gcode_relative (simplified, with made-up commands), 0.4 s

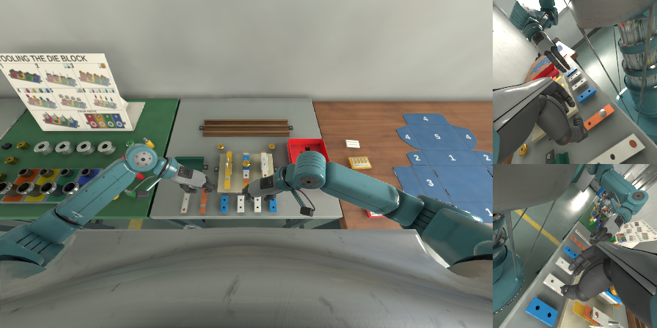R 269 -43 73, 0 -1 -100, 7 100 -1, 32, tips 15 23 124, 24 70 125, 6 70 125. L 296 157 55, -10 -7 -99, -1 100 -7, 13, tips 17 -27 106, 17 -67 107, 7 -44 74. Base. Head 0 62. Camera 111 0 610, 47 0 -88, 0 -100 0

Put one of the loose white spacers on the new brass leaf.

T1 G91 G1 X-1.3 Y1.9 Z-28.4 A0.0 B0.0 C0.0 S31.6
T2 G91 G1 X-0.6 Y1.8 Z-27.5 A0.0 B0.0 C0.0 S12.6
